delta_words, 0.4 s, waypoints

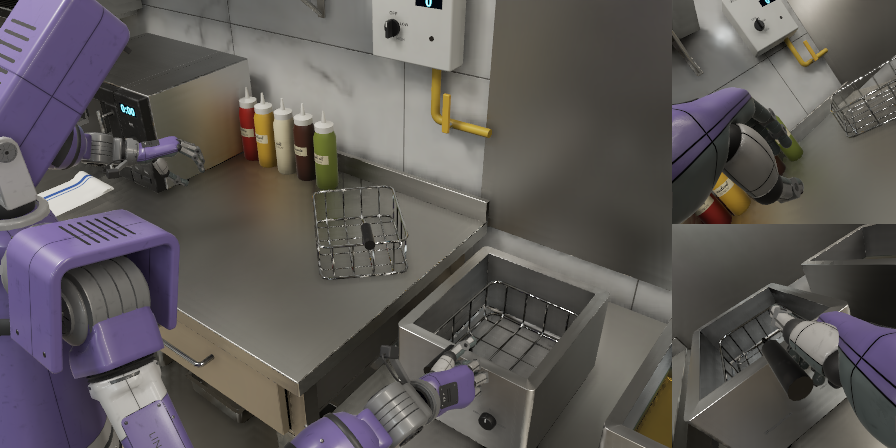R 134 812 818, -8 54 84, 100 3 8, 0, tips 64 95 80, 23 65 96, 5 77 104, -12 62 95. L -385 746 1432, 54 82 19, -78 57 -27, 37, tips 15 -21 124, 21 -73 126, 4 -72 125, -12 -73 122. Camera 1809, -3 53 84, 100 5 0

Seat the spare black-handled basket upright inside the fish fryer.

R right 19 up 43 near 50 tipaway 0t500500500i500502502m500494499r500503503 L right 0 close 1t500500500i500500500m500500500r500500500
